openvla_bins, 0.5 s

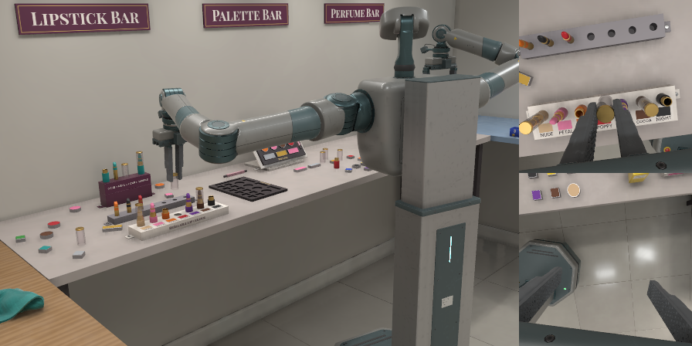R 744 -313 2259, 3 97 26, 89 -15 42, 128. L -281 12 1796, -3 94 34, 75 -20 63, 24. Base. Camera 622, -3 -96 -26

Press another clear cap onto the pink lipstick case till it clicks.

128 128 128 128 128 128 255 94 149 76 130 128 128 0 128 128 128
